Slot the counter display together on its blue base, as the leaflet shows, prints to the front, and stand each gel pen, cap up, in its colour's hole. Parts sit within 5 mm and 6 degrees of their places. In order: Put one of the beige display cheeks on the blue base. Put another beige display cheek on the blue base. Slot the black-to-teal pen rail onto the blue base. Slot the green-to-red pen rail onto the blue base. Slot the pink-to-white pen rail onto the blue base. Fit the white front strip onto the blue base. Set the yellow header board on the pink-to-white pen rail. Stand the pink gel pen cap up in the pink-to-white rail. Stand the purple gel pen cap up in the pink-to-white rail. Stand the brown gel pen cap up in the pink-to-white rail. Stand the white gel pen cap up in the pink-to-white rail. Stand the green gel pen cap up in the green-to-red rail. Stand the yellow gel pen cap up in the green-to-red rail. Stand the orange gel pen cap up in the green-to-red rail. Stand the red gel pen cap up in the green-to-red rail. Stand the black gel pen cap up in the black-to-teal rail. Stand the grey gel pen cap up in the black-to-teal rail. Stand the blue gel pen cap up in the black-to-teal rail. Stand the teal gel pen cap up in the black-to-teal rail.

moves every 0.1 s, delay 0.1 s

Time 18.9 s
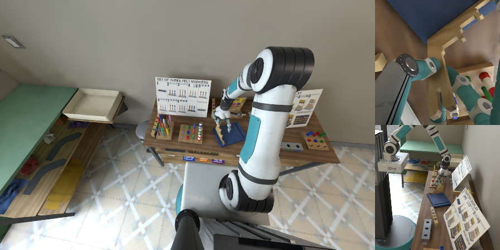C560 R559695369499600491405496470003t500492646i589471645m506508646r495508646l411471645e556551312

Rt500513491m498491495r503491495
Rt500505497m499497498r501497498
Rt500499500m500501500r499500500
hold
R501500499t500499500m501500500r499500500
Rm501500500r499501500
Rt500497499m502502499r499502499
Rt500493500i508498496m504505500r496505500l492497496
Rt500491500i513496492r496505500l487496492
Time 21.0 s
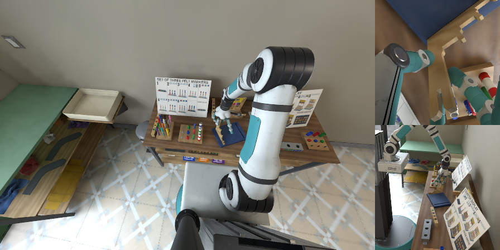C560 R559694368499600491405496470022t500480647i610464632m511515647r489515647l387463629e556551312

R500468498
R502459500500501500500
R504456504500503500500
R510460514499509500500t500502500i502499498m499499500r501499500
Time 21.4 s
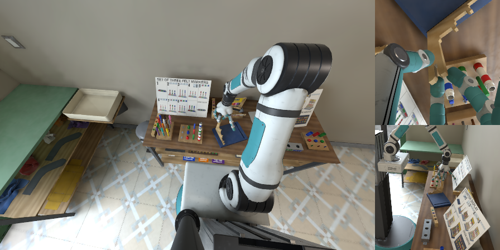C560 R559682369499600492405497470022t500480647i610464632m511515647r489515647l387463629e555545304

R519469527499517500500
R527478538499524500500t500501500
R531483544499528500500i504499496
R534483545499531500500
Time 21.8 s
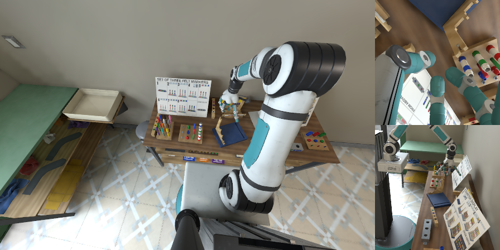C560 R566667380497600491400497494020t500482647i610464632m510514647r489514647l387463629e558545304

R535482543499534500500
R536481540499536499500
R537481536499537499500
R537481530499537500500
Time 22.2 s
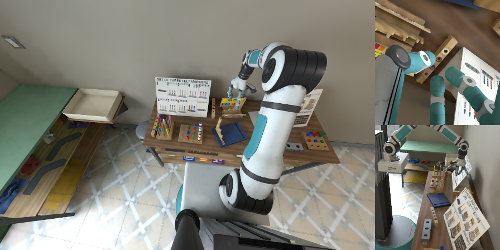C560 R580660399493599491410498544020t500482647i611464631m510514647r489514647l387463629e565554314

R537481524499537501500
R536481517499537501500
R535481510499538500500
R532489505499536500500
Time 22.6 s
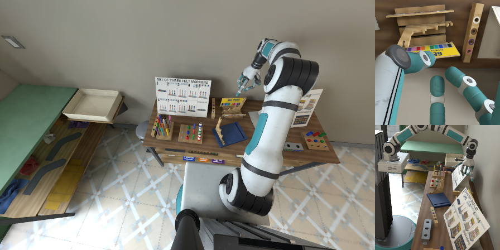C560 R596652411488599494448499585020t500482647i611464631m510514647r489514647l387463629e573563321

R529503503500532500500
R521518502500523500500
R510530500500511500500
R502531499500503500500
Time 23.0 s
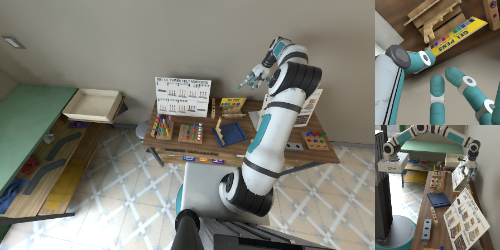C560 R608651413486599499490500599020t500482647i611464631m510514647r489514647l387463629e579568322

R499523499
R499512499
R500509498
Rl505503506
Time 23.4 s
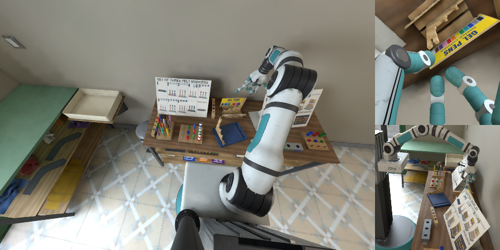C560 R609662414488599499496501600020t500482647i611464631m510514647r489514647l381461623e580570324

hold
Rl506504507
Rl507504507
R499502499501499502500l507504507
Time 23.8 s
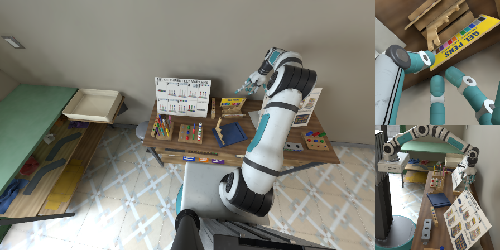C560 R609664414487599499496501600020t500482647i611464631m510514647r489514647l384462626e580571324

R500507499501499503500
R500515500501499503500l504503504
R499521500501499502500
R498522500
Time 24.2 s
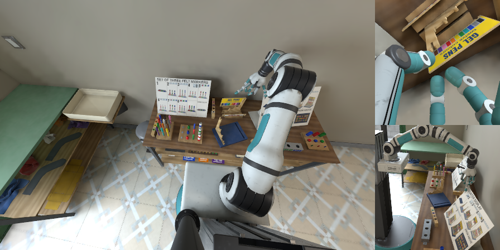C560 R609667414485599500495500600020t500482647i611464631m510514647r489514647l388463630e581572325

R498518499
R498511499l503503503
hold
Rl503503503
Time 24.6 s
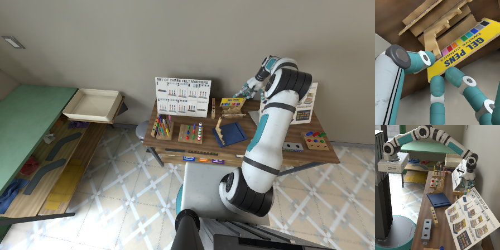C560 R608675414485599500495499600020t500482647i611464631m510514647r489514647l388463629e581575326

hold
hold
R501504499
R501509499500499501500
R501517499
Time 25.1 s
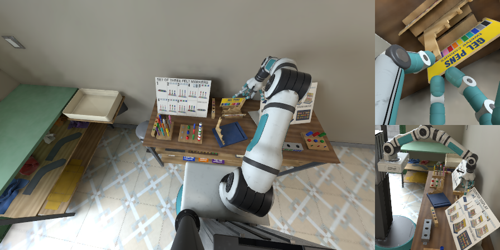C560 R609676414486599500495500600020t500482647i611464631m510514647r489514647l387463628e582575327

R500525500
R499530500
R499532499l505505506
R498535499l510508512
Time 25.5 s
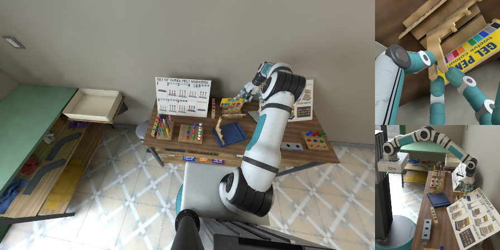C560 R609684414488599499495500600020t500482647i611464631m510514647r489514647l382459622e582579329

R498539500l511509513
R498538501l512513516
R497534502i502499498l515519520
R495531502t500504500m498497500r503497500l509517516
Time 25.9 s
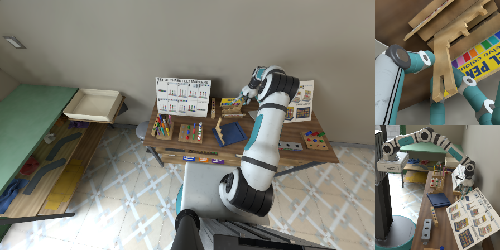C560 R611692416498600498498502600020t500482647i611464631m510514647r489514647l381447615e581583333

Rt500505500m497496500r503496500l507517515
Rt500505500m497496500r503495500
Rt500505500m497495500r503495500l507516515
Rt500505500m497495500r504495500
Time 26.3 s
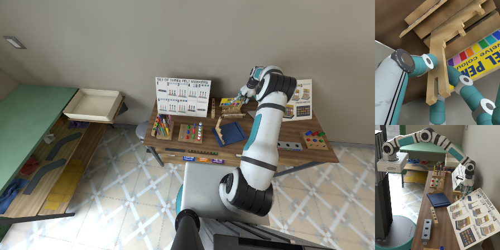C560 R609692418499600499496501600012t500486647i611464631m508511647r492511647l380447614e579583334

Rt500505500m496495500r504495500
Rt500501499m495495501r504496501
Rt500507495i500500499m495494495r505494495
Rt500513492i497501502m492490491r508489491
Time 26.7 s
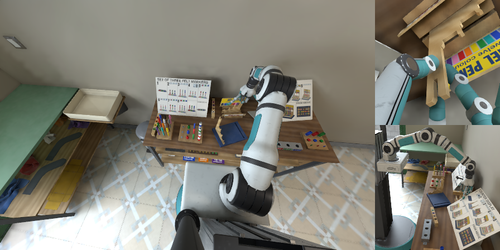C560 R609691418499600500495500600005t500489647i611464631m507508650r493508650l380447614e579583334

Rt500517489i495502505m490487487r511487487
Ri494502505m491488489
Rt500516490i495501503m490487490
Ri496501503
Ri495501503
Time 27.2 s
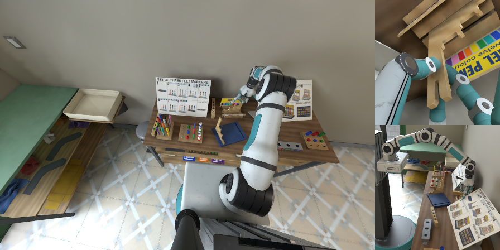C560 R608692418499600500495500600003t500491646i604466637m506507647r495507647l380447614e579583334

Rt500515491i494502504m490488491r509487491l506514514
Rt500507496i498501501m495494496r505494496l502505506
Rt500499500i503499498m500499500r500499500l499500500
Rm501500500r500500499
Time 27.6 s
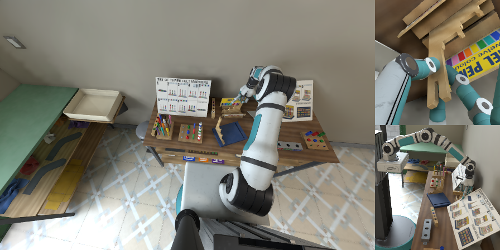C560 R608692418499600499495501600004t500491646i598468641m506508648r494508648l381445614e579583334

R503527494m501500499r500500499
Rt500500499m500501499r500501499
Rt500499499m501501499r499501499
Rt500495500i502500499m503504500r497504500l500503502
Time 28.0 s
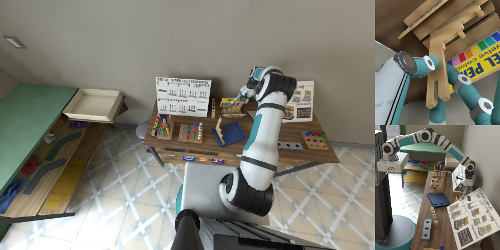C560 R609692417499600499496501600007t500489646i602467639m508509647r493510647l381445614e580583334

Rt500491500i506498495m503505500r496505500l502508507
Rt500493501i507498494l503513510
Rt500497501i507498494m501503500r498503500l504520514
Ri508497493l506522515
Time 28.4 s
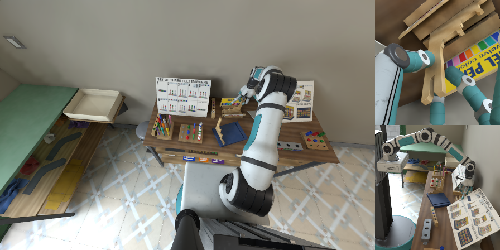C560 R609692417499600499496501600020t500481646i605466636m510514647r490514647l381445614e580583334

R502525496t500501500l507524517
R503520496l508527518
R503514495l510529519
R504508495l509532518
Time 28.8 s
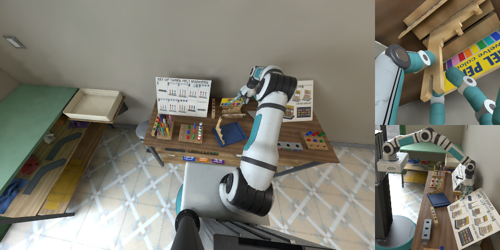C560 R609691417499600499496501600021t500482647i612463630m511515647r489515647l380449615e580583334

R504501496l513531519
R503494497l517528520
R501489498l518525518
R500487499l516519514
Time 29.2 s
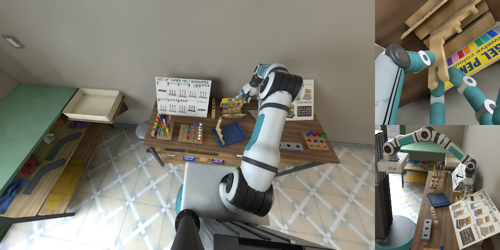C560 R609686415494600499498501600021t500482647i613463629m511515647r489515647l381474626e580580330

R499484499l517513512
R499482499l514505508
R500480498l505495502
R500481498l494482494
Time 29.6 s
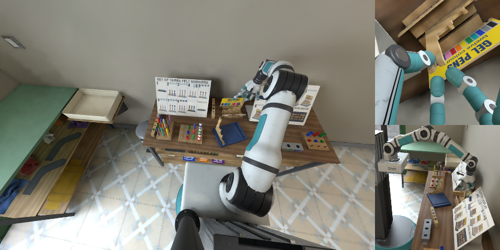C560 R609679414486599499495500600021t500482647i613463629m511515647r489515647l401490642e582578327

R500486498l489481491
R500493499l490486492
Rl494489494
Rl495492495
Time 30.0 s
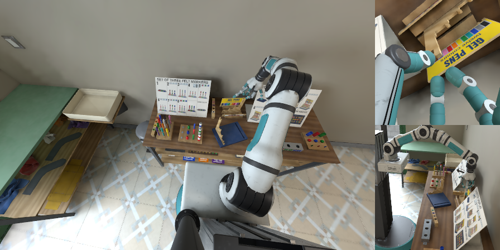C560 R609675414485599500494499600021t500482647i613463629m511515647r489515647l392470634e582575326

Rl496495496
hold
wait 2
R499500498
hold
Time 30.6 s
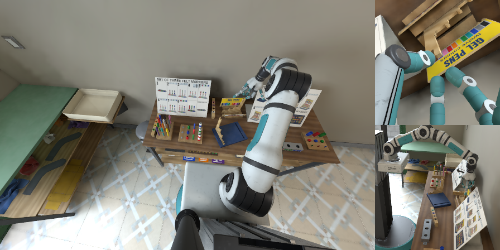C560 R609675414484599500494500600021t500482647i613463629m511515647r489515647l387464629e582575326

hold
R500505499500500499500
R500512500500500498500
R500520499
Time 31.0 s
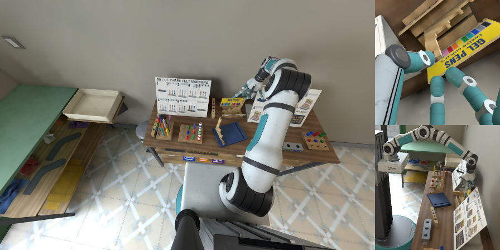C560 R608677414485599500494500600021t500482647i613463629m511515647r489515647l387464629e582575326

R500526499
R500528499
R500528499
R500527499
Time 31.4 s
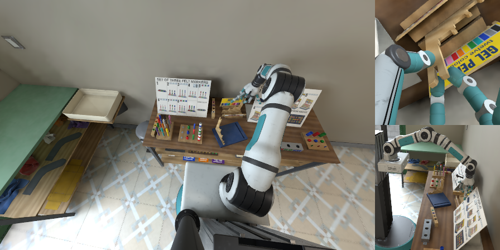C560 R608687414486599499494500600021t500482647i613463629m511515647r489515647l387464629e582580329

R500525499
R500518499l501500501
R500512499500500500500
Rl501501501
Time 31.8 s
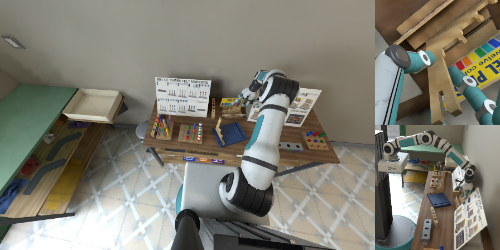C560 R609698414486599499494500600021t500482647i613463629m511515647r489515647l387462628e583586331

hold
hold
Rt500502500m498498500r502498500l500502500
Rt500505500m496495500r504495500
Rt500505500l499501500
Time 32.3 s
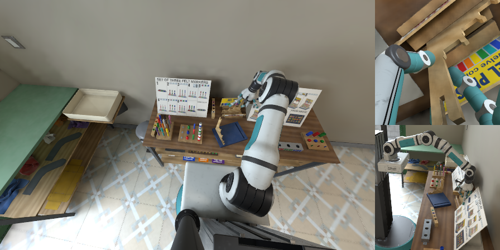C560 R609699414487599499495500600020t500482647i613463629m510515647r489515647l388462629e583587332

Rt500505500m496494499r504495499
Rt500505500m496494499r504495499
R500500499t500505500m496495499r504495499
Rt500502500m496495502r504495501
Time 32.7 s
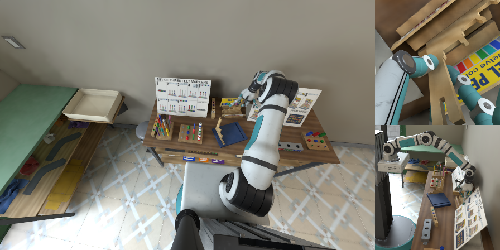C560 R608699414487599499495500600007t500488647i613463629m507509647r493509647l387462629e583587332

Rt500504498m497497498r504496499
Rt500510494i498501502m494492493r506493494l503502503
Rt500516490i495502505m490488488r509489489l506503505
Rt500517489i493503506m489487488r510488488
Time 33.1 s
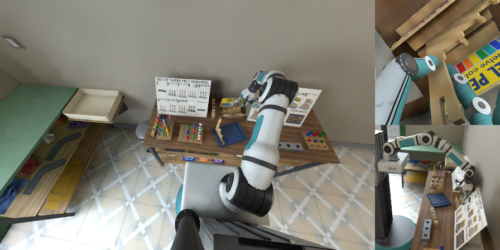C560 R608699414486599499495500600005t500489648i613463629m506508650r494508649l387462629e583587332

Ri493502506m489486489r510487489l506503505
Rt500516490i494502505r510487491l506503505
Ri494502505l506503505
hold
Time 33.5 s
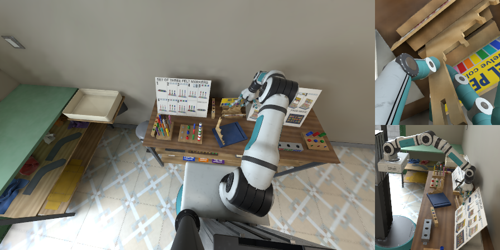C560 R609699414487599499495500600003t500491646i605466636m506507647r494507647l392464633e583587332

R500498499r510487490l506503504
R500493499l506503504
R500486499l506503504
R500479499500499500500l506503504
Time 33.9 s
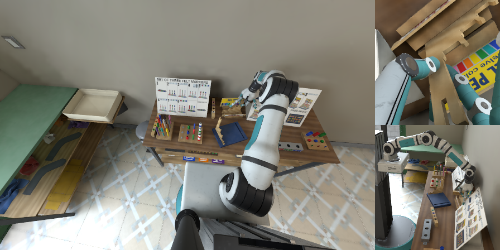C560 R608698414486599499495500600003t500491646i601467640m506507648r494507647l399466638e583587331

R499475499500496501500l506502504
R498474501500488502500
R498477502499479502500l505502503
R496486503499470502500l506502503
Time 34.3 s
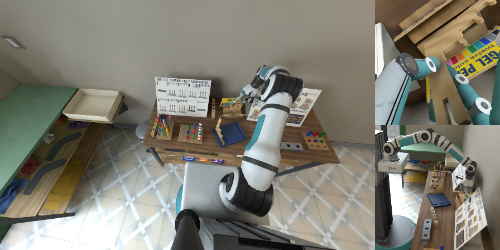C560 R608688414485599498486500599003t500491646i600467640m506507648r494507647l405469642e582582330

R495494502499464503500
R493498496498461503500
R493499490498461503500
R492499483498461503500m488486489r509488491
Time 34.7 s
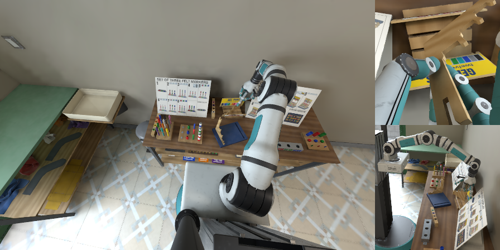C560 R607684415485598490445500584003t500491646i600467640m506507648r494507647l410470644e581587332

R492498476497460502500m489486489
R491498469496460501500
R490498463496461501500
R489498456496462501500
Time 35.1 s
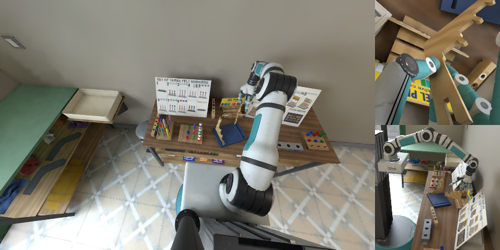C560 R603684404493597477405500530003t500491646i600467640m506507648r494507647l411471645e577581331

R489500452497463500500
R491507459497470500500
R494513472497480500500
R497516487498490500500
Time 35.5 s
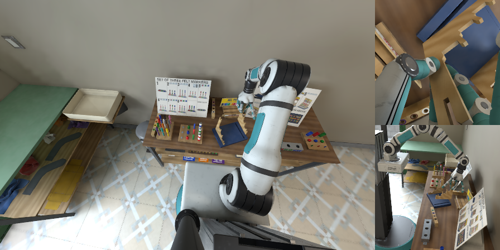C560 R599685386507596472403500477003t500491646i600467640m506507648r494507647l411471645e572566324

R500514496
R500509498
hold
R500499499
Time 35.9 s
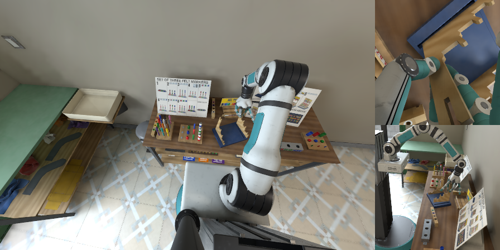C560 R598692382509595471405500469003t500491646i600467640m506507648r494507647l411471645e571567324

hold
hold
hold
R501500499501500500500
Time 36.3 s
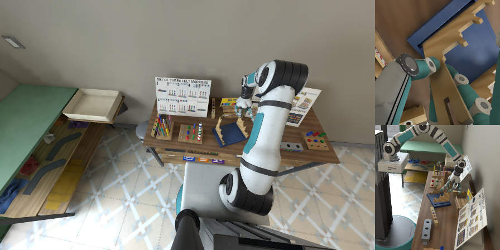C560 R598692382509595471405500469003t500491646i600467640m506507648r494507647l411471645e571567324

R501501499501500501500
R501502499501500502500t500517489r509489491
R501504499501500502500
R501505499501500501500
